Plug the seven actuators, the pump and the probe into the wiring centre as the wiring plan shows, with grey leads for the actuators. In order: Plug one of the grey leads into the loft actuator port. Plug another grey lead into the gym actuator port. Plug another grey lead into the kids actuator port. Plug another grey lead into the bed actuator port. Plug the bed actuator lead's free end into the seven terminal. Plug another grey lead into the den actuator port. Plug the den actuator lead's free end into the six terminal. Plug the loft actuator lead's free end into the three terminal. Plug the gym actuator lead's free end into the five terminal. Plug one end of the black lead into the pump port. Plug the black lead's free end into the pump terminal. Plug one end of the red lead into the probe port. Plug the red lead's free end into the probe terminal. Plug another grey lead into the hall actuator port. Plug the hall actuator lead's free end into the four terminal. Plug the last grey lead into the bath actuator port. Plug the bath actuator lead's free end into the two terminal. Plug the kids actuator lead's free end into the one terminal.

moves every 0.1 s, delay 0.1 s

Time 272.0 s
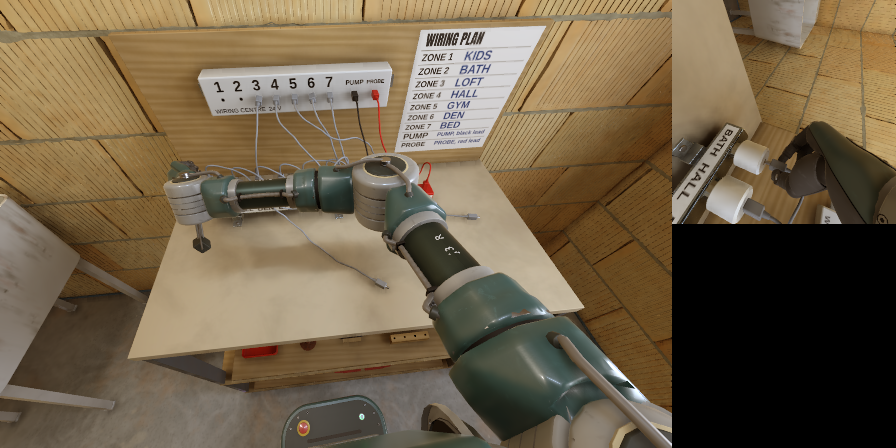C552 R423610369516550585401505515002t516535625i516559625m507545565r490542558l479541552e520573320 E491552

R502505500t501507498i501492498
Rt502509497i501490497
Rt503510497i502489497m500500499r500501499l500501499
Rt503512497i502487496
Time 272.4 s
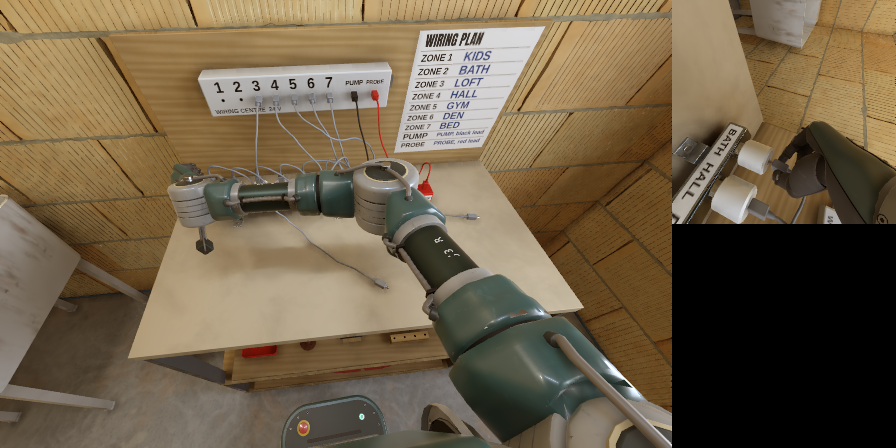C552 R423611369516550585401505515002t515535624i516560625m507545565r490542558l479541552e521573320 E491552

R501503499t503515495i503483494
R501506499t503518494i503481493m500500499
R501508499r500500499e500509498
Rt504517494e500509498
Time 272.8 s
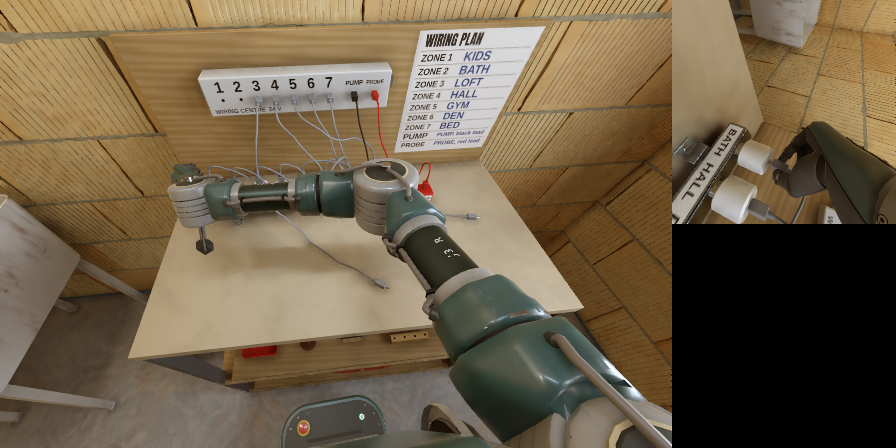C552 R423611369516550585401505515001t515536624i516559625m507545563r490543557l478542551e521574320 E491552

R502506499
hold
hold
hold
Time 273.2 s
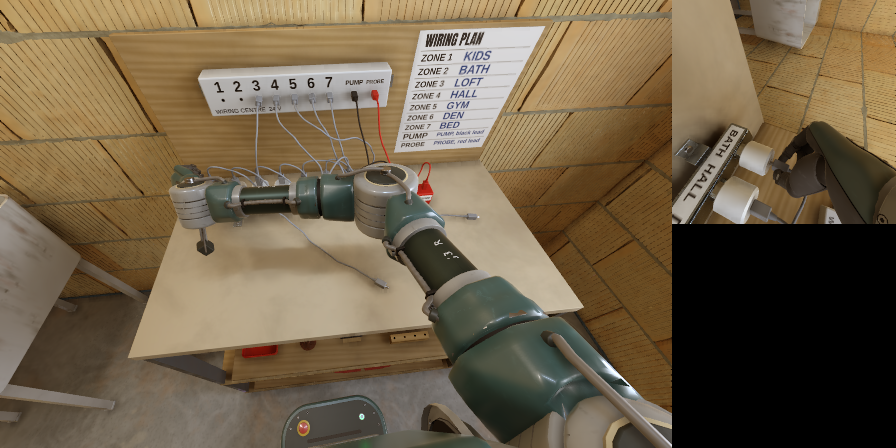C552 R423611369516549586401505515001t515536624i516559625m507545563r490543556l478542551e521575320 E491552

R501503500t503510497i502490497
R500501499t500501500i500499500
R500501499t500499500i500501500
R500500499t500498500i500501500
R500495500t500498500i500502500
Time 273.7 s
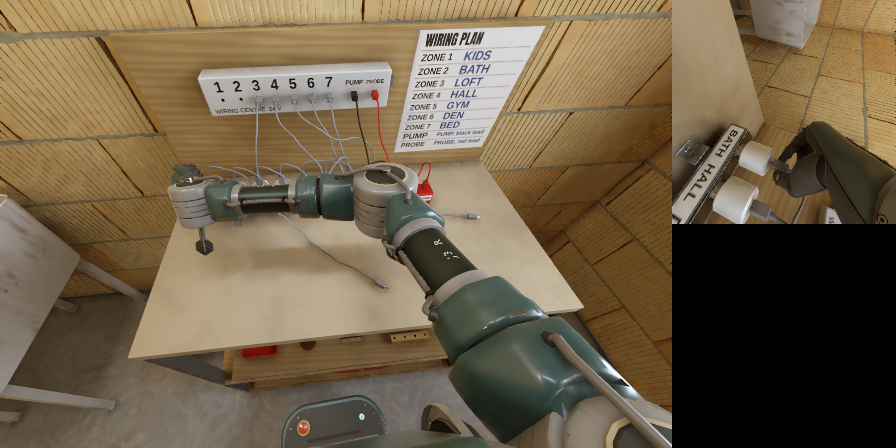C552 R423611369516550585401505515004t514534625i515561626m507545563r490543556l478542551e521575319 E491552

R500489500t500498500i499502500
R501485500t500496500i499504500
R501486500t500497500i500502500
R500491500t500497500m500498503r500499504l500500502
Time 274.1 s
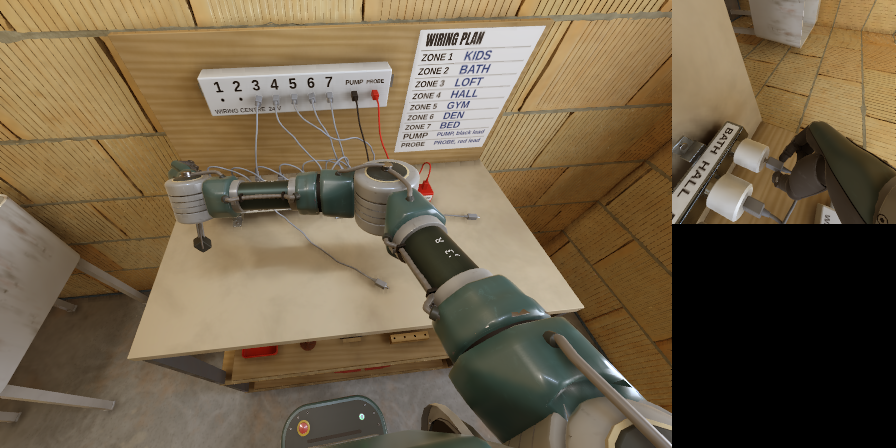C552 R423607369516550585401505516008t514531625i515564626m507545563r490543556l478542551e521572320 E491552

Rm500499507l501498505
Rt501499500m499499507r500497504l500499503
R500500499m499500503r500499505l501498505
Rt500504500i500496500m499501506r500499506l501499505
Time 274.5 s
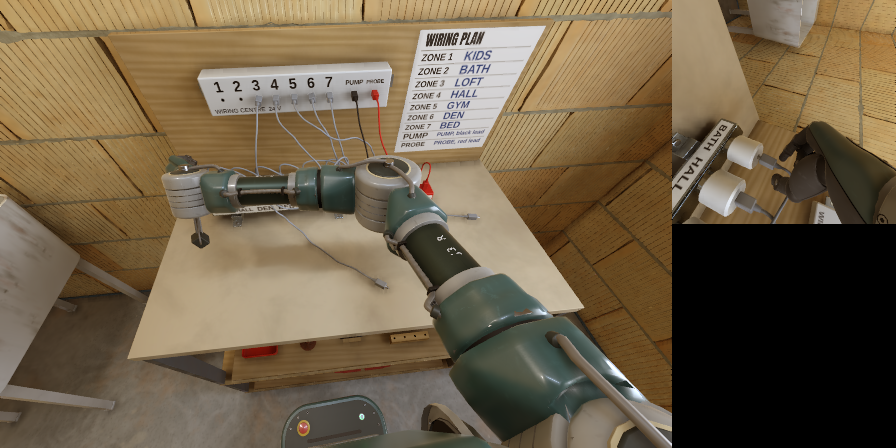C552 R423606370516550585401505516010t515529624i515565626m507543569r490540561l478540555e521572320 E491552

R500500500t500505500i500493500l501499504
Rt500505500
R500500500t500505500i501493500m500500501
Rt500505500i501493500
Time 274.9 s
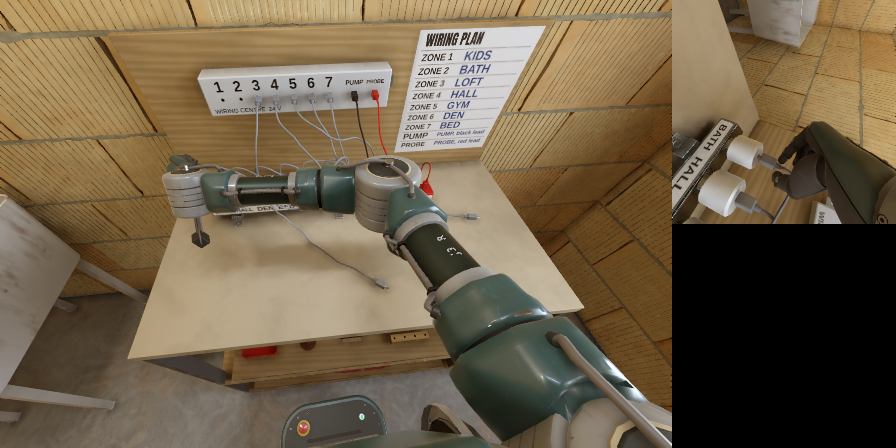C552 R423606370516550585401505516001t515534625i516558626m506544575r490540566l479539559e521572320 E491552

Rt500505500i501493499
Rt500503500
R500502498t500506498i501491497m500500499r500500499
R500505498t501511496i502487496m500500497r500500497l500500498
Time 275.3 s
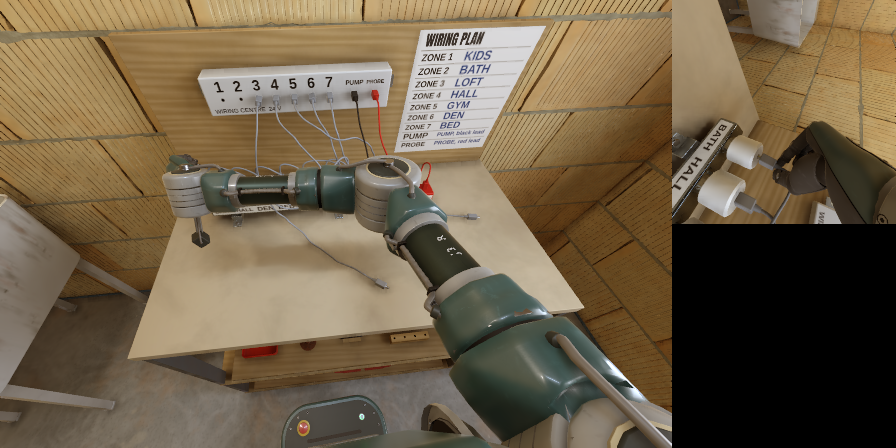C552 R423606370516550585401505516000t515536625i516555626m506544574r490540566l479539559e521572320 E491552

R501508498t502514495i503484494
R502512498t502515495i503483494m500500497r500500497l501500497
R503516499t502517494i503481492m500500497r500500497
R504519500t503518493i504479491m500500497l501501497
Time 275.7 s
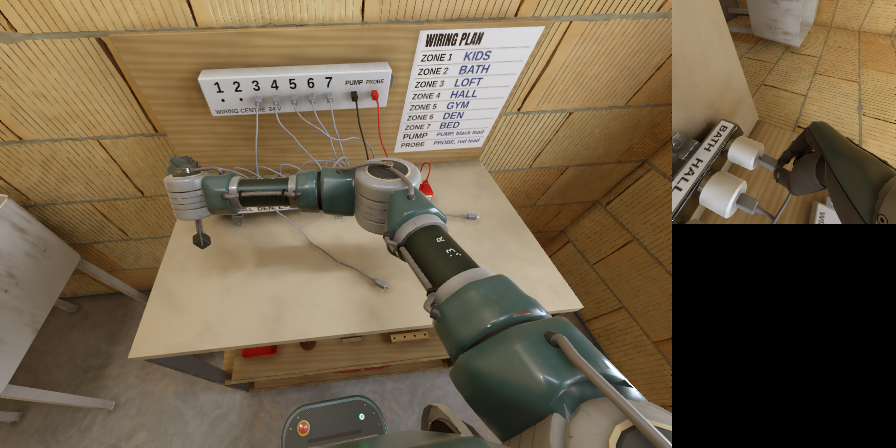C552 R423608370515549586401504515000t514538624i517554626m506544570r490540562l479539557e521574320 E491552

R504517501m500500497r500500497
Rm500500497l500500498
Rm500500497r500501497l500500498
hold
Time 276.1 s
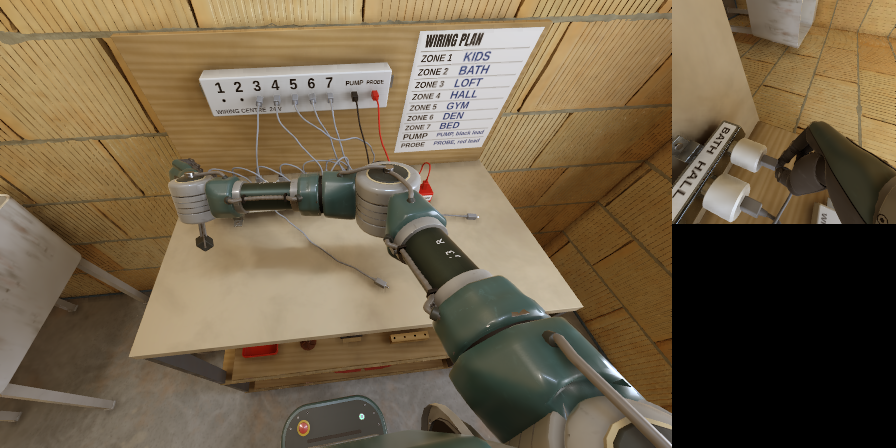C552 R423608371515549586401503515000t513540624i516555627m506544567r490540560l479540554e521575321 E491552

R504513501t504516494i504478491m500500498l500500498
R502508500t503509497i502486495m500500501r500500501l500500501
R500503499t502497499i500501498m500501504l501499502
R500502499t502488501i499511499m500500505r500499506l500499506
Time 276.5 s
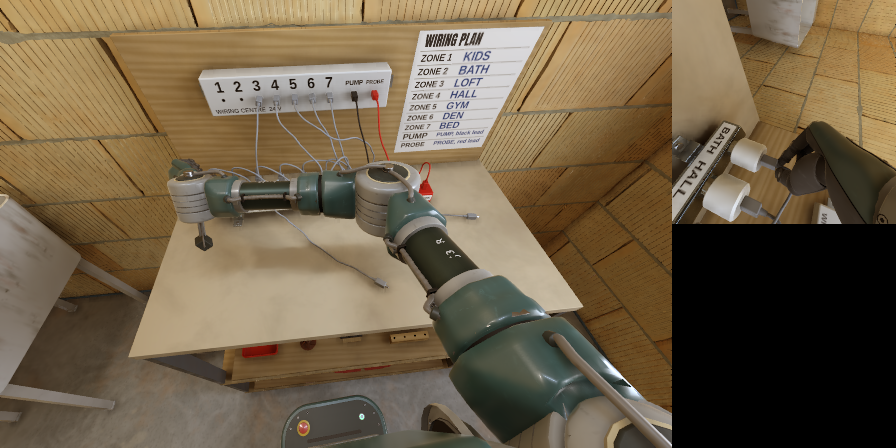C552 R423608370515550585401504515000t514537623i516556626m506544568r490541559l479539554e521574320 E491552

Rt502487501i499513499m500500503
Rt501489501i499513499m500498504
Rt500495500m500499504r500500503
Rt500499500i500501500l500500501
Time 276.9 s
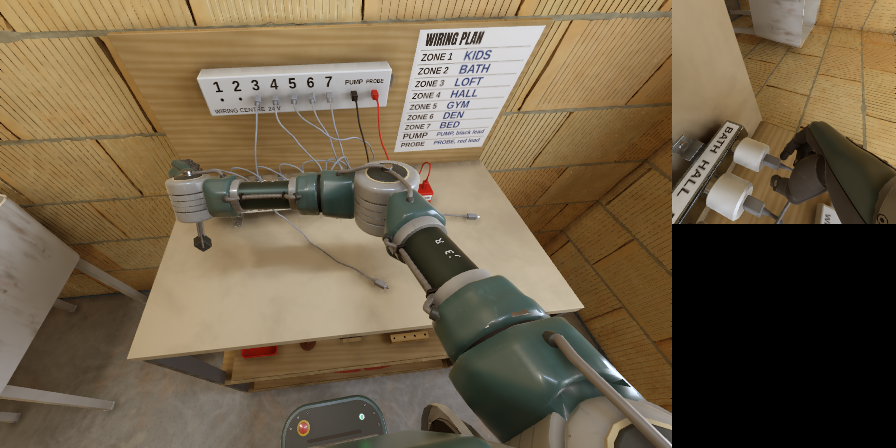C552 R423609369516550585401505516015t515526624i515569624m506543572r490540564l478539558e521574319 E491552

R500498498
R500497497t500499500i500500501m500501501
R498489489
R496481478500501500500e495490501
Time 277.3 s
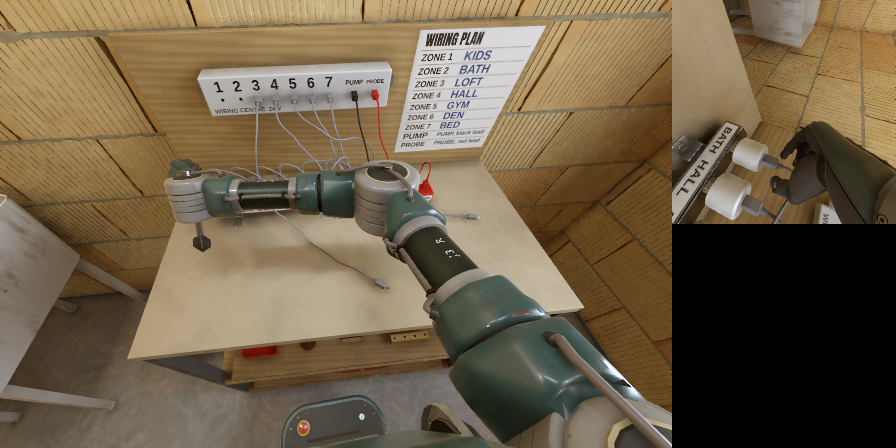C552 R423607368516550585401505516016t515525624i515570625m506543574r490540566l478539559e521573319 E491552

R497480464500505500500t500499500e489491499
R499486455500510501500e482498495
R502494451500515502500e476505491
R504502451500519502500e470509487
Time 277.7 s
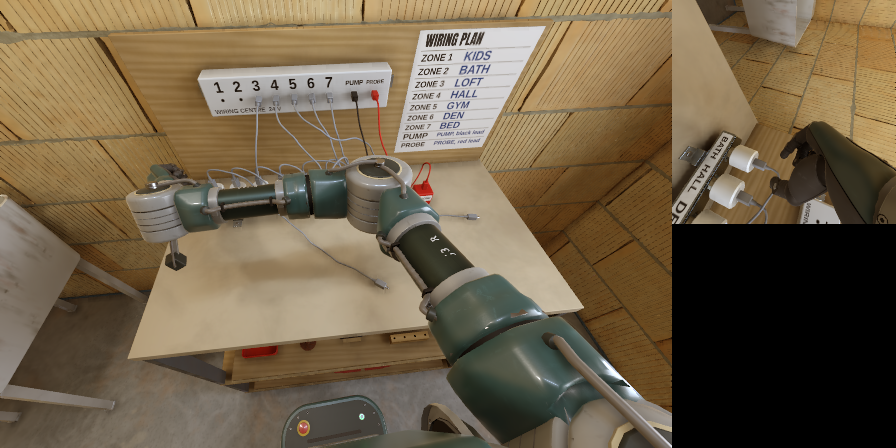C552 R423601351526551582404503528017t515525624i515570626m506544574r490540566l478539559e515572318 E491552

R506506451500520502500
R507507452500520502500
R511506456499520502500
R514506462499520501500
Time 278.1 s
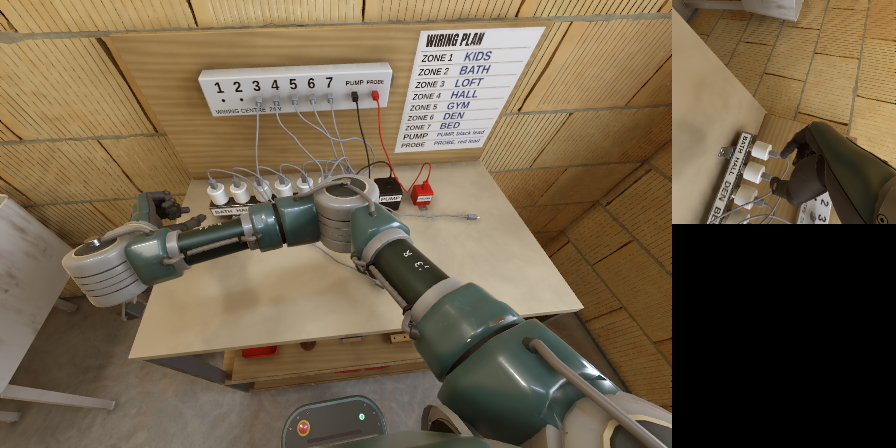C552 R427604332545552572415500553017t515524624i515570626m506544574r490540566l478539559e503577312 E491552

R514505473500516501500
R509504481500510501500e488484498
R509504487500508501500e486445506
R513503490500510500500e488442505
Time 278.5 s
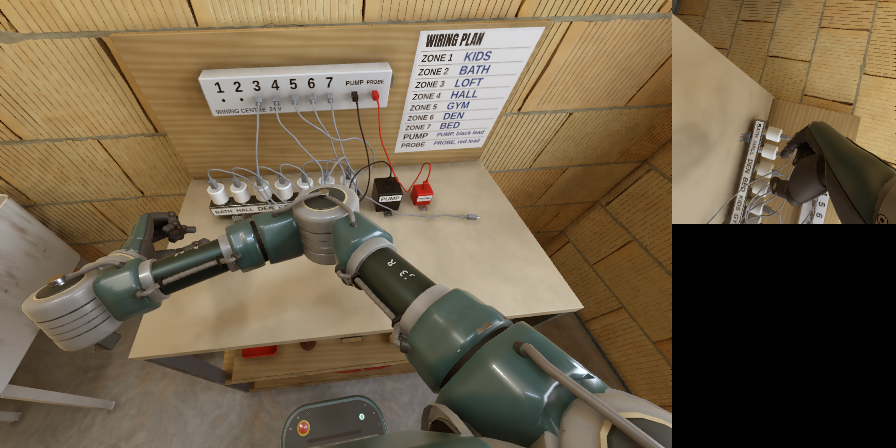C552 R432606323556553563425499567017t515524624i515570626m506544574r490540566l478539559e497569310 E491552

R517504490499512501500e489456499
R524506487499515502500
R532507487499518502500
R538507490499519502500e496459495
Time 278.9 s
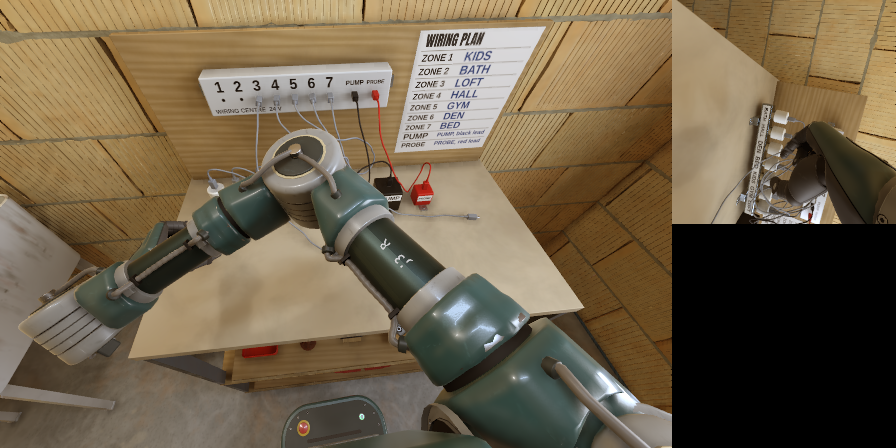C552 R444609318568555548444498583017t515524624i515570626m506544574r490540566l478539559e493551309 E491552

R541508493499520502500e500468497
R544508496499520502500e506477501
R546509499499520503500e512486506
R547509501499520503500e518491510
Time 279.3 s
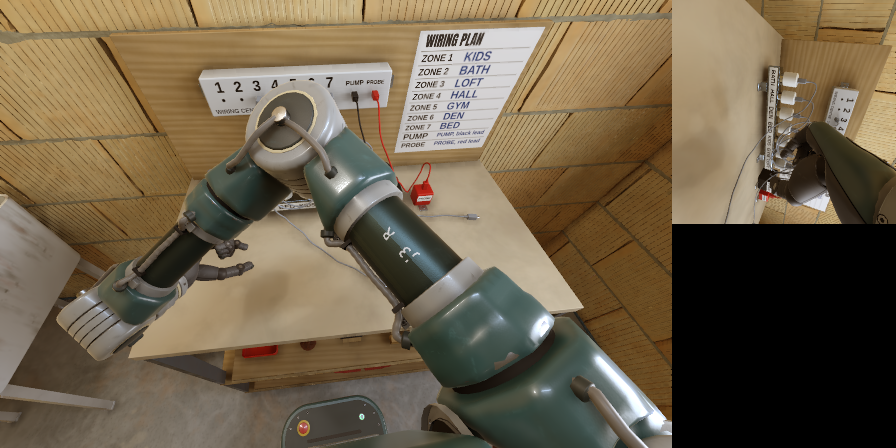C552 R461612316576558530466497594017t515524624i515570626m506544574r490540566l478539559e495540310 E491552

R548509502499520502500e523495513
R549509503499520502500e527498515
R549509502499520502500e530501516
R549509502499519502500e534500516
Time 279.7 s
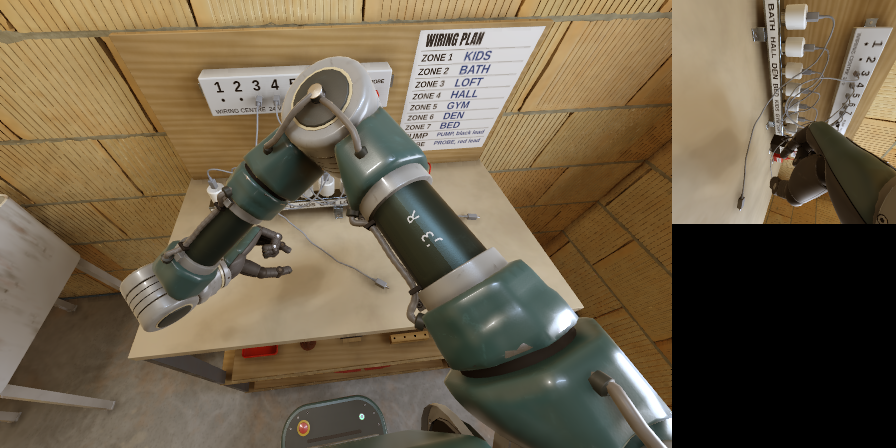C552 R483616316579561504498497600017t515524624i515570626m506544574r490540566l478539559e506539315 E491552

R549509502499519502500e536502515
R549508502500520502500e538504514
R549508502500520502500e540499512
R549508502500519502500e536490507
